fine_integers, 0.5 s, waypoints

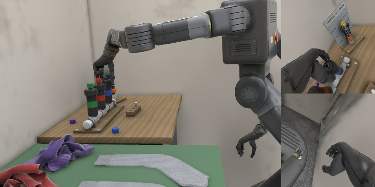R 59 -280 477, 0 0 -100, 100 0 0, 40, tips 15 20 124, 21 74 126, 4 75 125, -12 75 122, -28 77 109. L 602 198 954, 0 0 -100, -98 19 0, 58, tips 15 -10 125, 24 -83 125, 7 -84 126, -10 -41 64, -21 -39 59. Base. Camera -281 1353 1180, 51 -84 -20, -86 -51 -6
5924,-28043,47702,22197,22207,47,3961,1498,1982,12440,2099,7435,12559,406,7451,12531,-1243,7489,12176,-2766,7693,10923,60169,19827,95447,20029,-24182,-42,5836,1524,-985,12452,2370,-8285,12528,662,-8357,12568,-971,-4077,6442,-2115,-3890,5914,0,0,0

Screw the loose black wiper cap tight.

5918,-28018,47711,22206,22211,53,3972,1508,1952,12445,2096,7452,12561,406,7446,12535,-1245,7473,12172,-2759,7679,10923,60211,19967,95558,29594,-10387,-25,5833,1521,-982,12453,2370,-8304,12528,660,-8376,12571,-974,-4086,6524,-2108,-3892,5962,5,-6,1
